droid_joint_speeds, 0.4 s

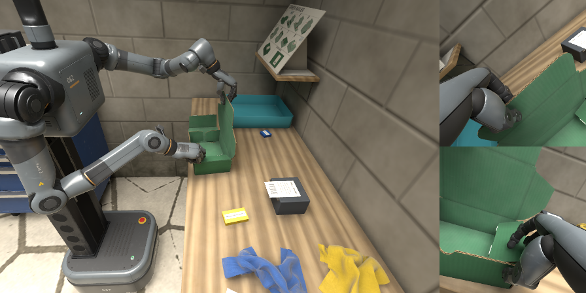R joints -6 12 -37 120 -15 -57 50, 504 -40 76, 27 34 -90, 96 -7 26, 19, tips 13 22 123, 26 71 124, 6 43 69, -13 40 60. L joints 54 44 -41 109 42 -92 57, 627 110 269, 0 -1 -100, -100 0 0, 0, tips 18 -38 123, 24 -52 125, 6 -52 124, -13 -49 120. Torso joints 682. Base. Camera 532 -743 662, 7 80 -59, 100 -6 5

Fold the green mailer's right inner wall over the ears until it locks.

[0.03, 0.06, 0.00, 0.04, 0.13, -0.06, -0.10, 0.60, -0.001, -0.063, 0.005, 0.005, 0.061, 0.007, 0.000, 0.000, 0.016, 0.000, 0.000, 0.016, 0.00, 0.00, 0.00, 0.00, 0.00, 0.00, 0.00, 1.00, -0.003, 0.002, 0.002, 0.000, 0.000, 0.000, 0.000, 0.000, 0.000, 0.000, 0.000, 0.000, 0.000, 0.000, 0.000, 0.000]
